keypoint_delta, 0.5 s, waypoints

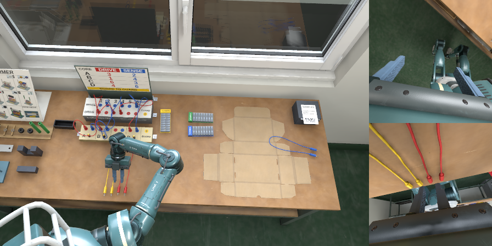R -301 1384 387, -5 74 -67, 100 1 -7, 23. L -709 1080 109, 0 100 0, 94 0 34, 110. Base. Camera 2196, 1 89 45, 100 -1 0

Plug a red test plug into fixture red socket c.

R498537468501500500501500500 B500500500
